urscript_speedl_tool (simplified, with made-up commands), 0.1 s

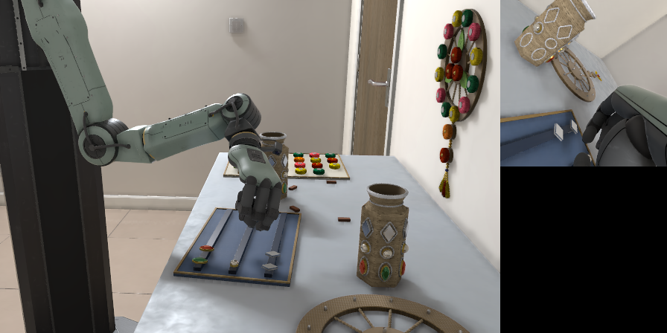R 8 374 827, -18 94 -30, 41 -21 -89, 7, tips 22 38 129, 24 74 131, 8 53 90, -14 48 80. Camera 431, 0 29 96, 100 -1 0

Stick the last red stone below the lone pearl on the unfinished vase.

speedl(in_tool([-0.080, -0.038, 0.029, 0.17, 0.48, 0.50]), a=5)
rq_move(241)
set_thumb([0.000, 0.000, 0.000])
set_index([0.000, 0.000, 0.000])
set_middle([0.000, 0.000, 0.000])
set_ring([0.000, 0.000, 0.000])
